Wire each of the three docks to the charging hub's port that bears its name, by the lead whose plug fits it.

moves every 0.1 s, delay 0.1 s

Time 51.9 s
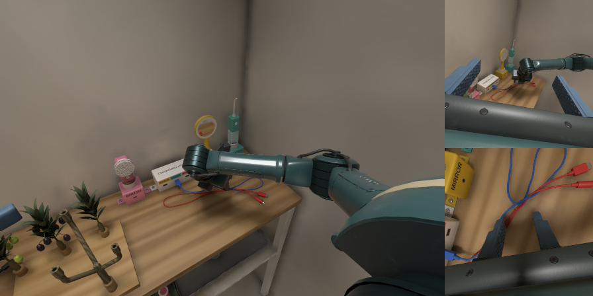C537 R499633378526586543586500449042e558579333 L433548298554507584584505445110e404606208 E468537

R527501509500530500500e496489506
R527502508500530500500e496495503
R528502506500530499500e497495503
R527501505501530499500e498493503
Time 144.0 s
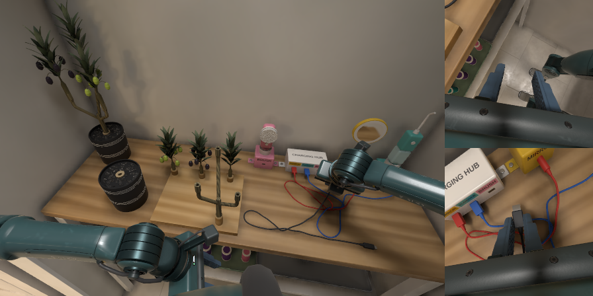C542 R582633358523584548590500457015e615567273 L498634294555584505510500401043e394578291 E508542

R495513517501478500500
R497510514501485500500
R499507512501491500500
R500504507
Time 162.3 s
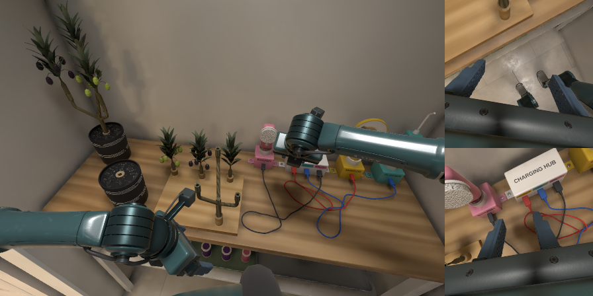C542 R553609364522582552592500461042e601552291 L483625307531591527567499426102e392576290 E508542

R510454484498519500500 L474497516496470503500
R507460487498516500500 L473498516496470502500
R505471490499510501500 L474499517497470502500
R505480493500505500500 L475500518498470501500
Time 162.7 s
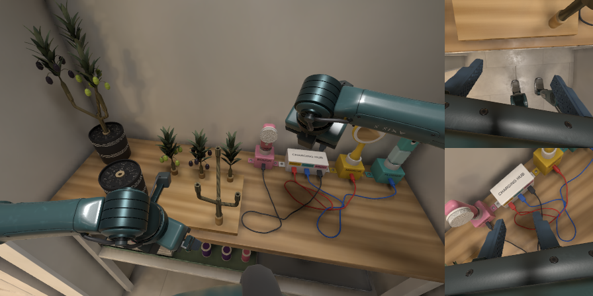C542 R558590357534584543579500438042e603544291 L472623314514594531592499462104e390575290 E508542

R504490496 L477501518499470501500
L477502519500469501500
L479502521501469500500
L480503522503470500500e504502503
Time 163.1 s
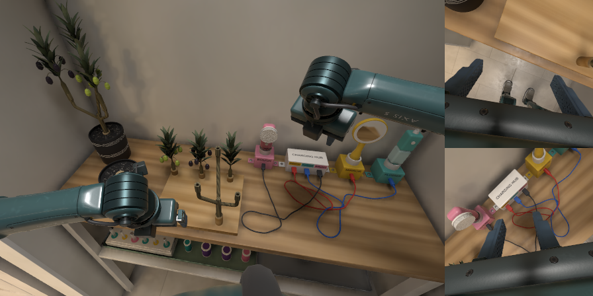C542 R559585355536584542576500435042e603542291 L462623322498595532600500505104e390575289 E508542

L481504522504470502500e507503506
L482505522504470502500
L484505523504470503500
L486506522504470503500e514501515
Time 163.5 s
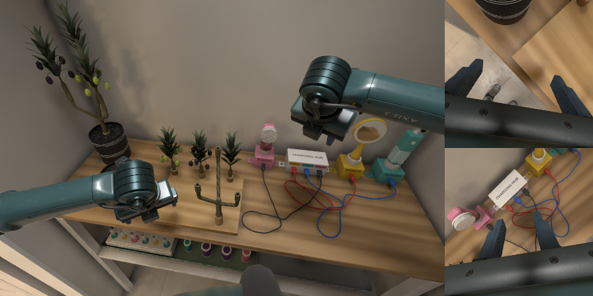C542 R559585355536584542576500435042e603542291 L454625331483593532588500548104e392577291 E508542

L487507522504470504500e515492521
L488508522504471505500e516487524
L490509521504471506500e519487525
L491510520503471506500e521488524
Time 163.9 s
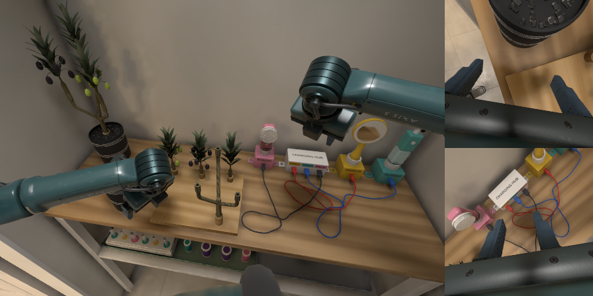C542 R559585355536584542576500435042e603542291 L449628341465590525559500581104e399575298 E508542

L492511517503473505500e522496518
L494512514502477504500
L497513509501486503500
L499512506501493502500
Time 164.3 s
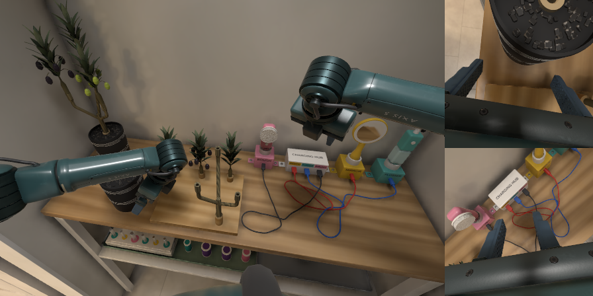C542 R559585355536584542576500435042e603542291 L445632348450586512523500597104e408573306 E508542

L500508503500497501500
hold
L500500501
hold
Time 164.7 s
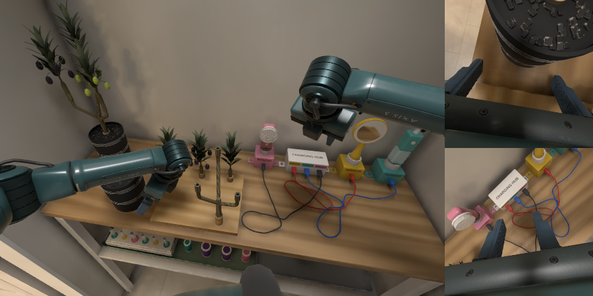C542 R559585355536584542576500435042e603542291 L445636350448585508516501599104e411575307 E508542

L500501500
L502508501501500500500
L504516502
L504515501
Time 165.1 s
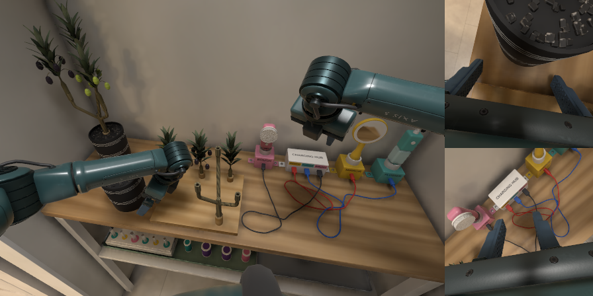C542 R559585355536584542576500435042e603542291 L446638350448585509516500599104e412576307 E508542

L503511500
L507505499
L513502498
L518500497
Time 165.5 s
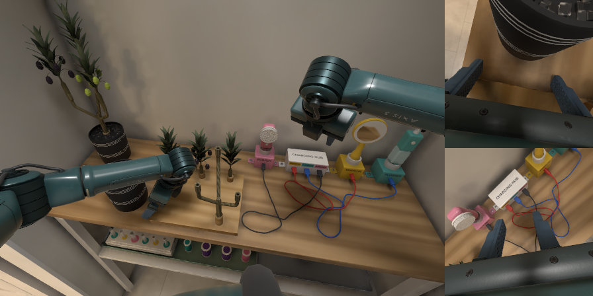C542 R559585355536584542576500435042e603542291 L448642350448585509516500599104e414578307 E508542

L521500497500500500500
L528501496
L533502495e525500509
L536502494e527496511
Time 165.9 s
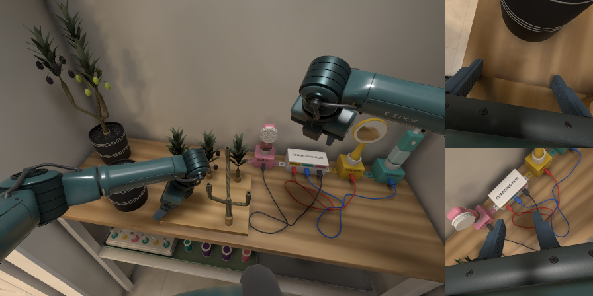C542 R559585355536584542576500435042e603542291 L457641349447584509516499599104e421579309 E508542

L536502494
L533502495
L528502495
L520502496
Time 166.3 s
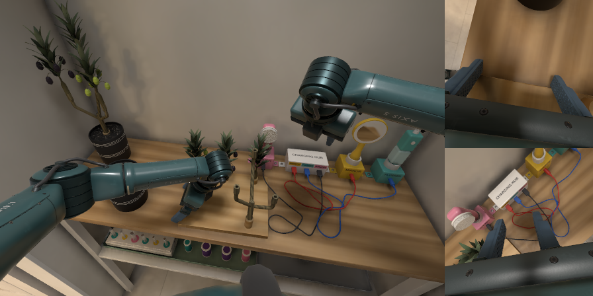C542 R559585355536584542576500435042e603542291 L470641347447584509516499599104e431579312 E508542

L515502497
L507501499
L502499499
L498493500
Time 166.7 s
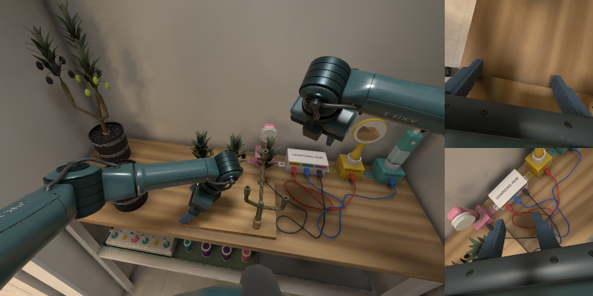C542 R559585355536584542576500435042e603542291 L474641347447584509516499599104e436580312 E508542

L498488500
L498490501
hold
hold
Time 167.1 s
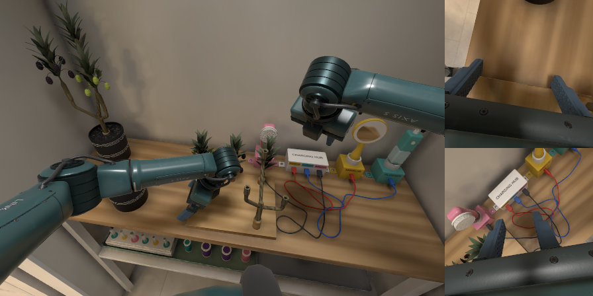C542 R559585355536584542576500435042e603542291 L474638347448585509516500599104e435578313 E508542

hold
hold
L497493494500501499500
L494484488500502498500e482489502
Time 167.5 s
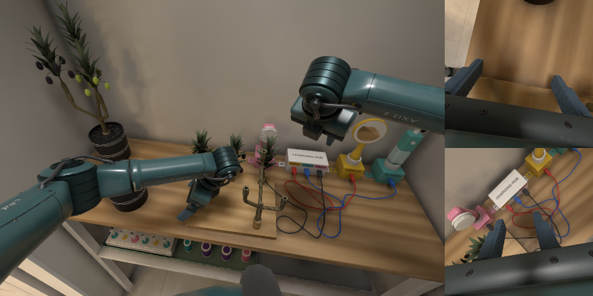C542 R559585355536584542576500435042e603542291 L474638346448585509517500599104e435578313 E508542

L493472483499503496500e476480505
L497463481499503495500e478470509
L504456484e490463513
L508453491500499501500e503455516
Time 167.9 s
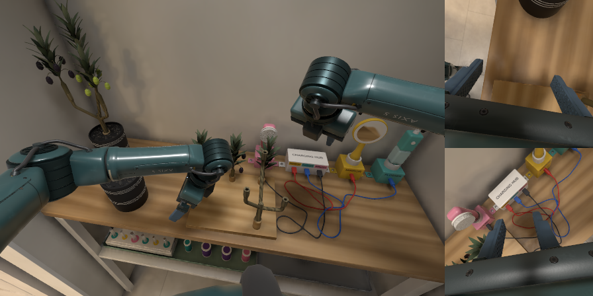C542 R559585355536584542576500435042e603542291 L472625339453588511521499598104e426571315 E508542

L507455498500498503500e510455515
L502462502500497504500e510460511
L497474499500497504500e504471506
L494486495500498503500e499484502
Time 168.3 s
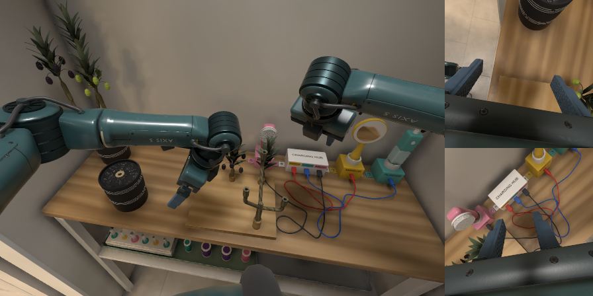C542 R559585355536584542576500435042e603542291 L474608338449586510518499598104e428553320 E508542

L496494495e497494500
L498498498e499497500
hold
hold
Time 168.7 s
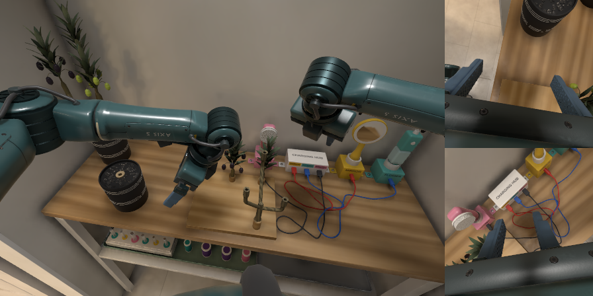C542 R559585355536584542576500435042e603542291 L472606337448585509517500599104e428549321 E508542

hold
hold
hold
hold
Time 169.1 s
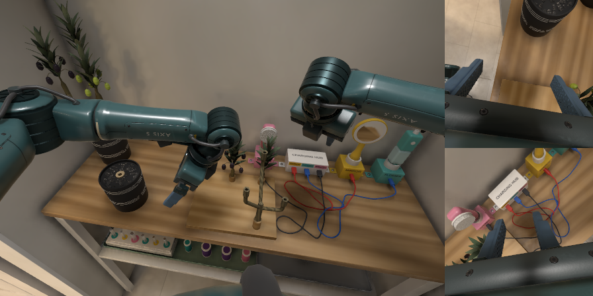C542 R559585355536584542576500435042e603542291 L472606337448585509517500599104e428549321 E508542

hold
hold
hold
hold
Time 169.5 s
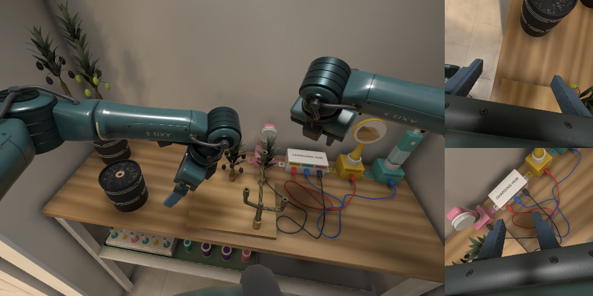C542 R559585355536584542576500435042e603542291 L472606337448585509517500599104e428549321 E508542

done
